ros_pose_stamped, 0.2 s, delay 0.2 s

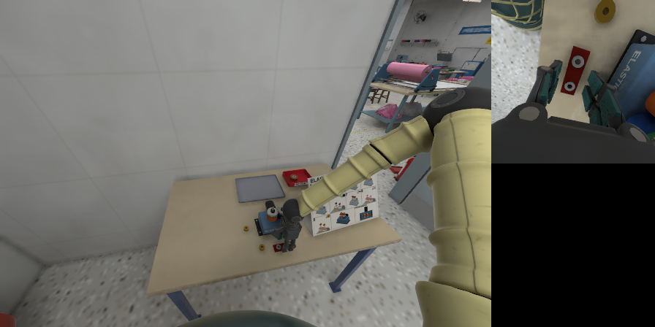R 530 -201 46, 0 0 -100, 99 16 0, 48. Camera 138 -4 785, 81 -3 -59, -4 -100 0
pose: {position: {x: 0.5302, y: -0.2011, z: 0.0462}, orientation: {x: 0.649, y: 0.761, z: 0.001, w: 0.001}}
gripper: {position: 0.0481}

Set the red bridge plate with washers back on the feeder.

pose: {position: {x: 0.5312, y: -0.2010, z: 0.0394}, orientation: {x: 0.648, y: 0.761, z: 0.002, w: 0.001}}
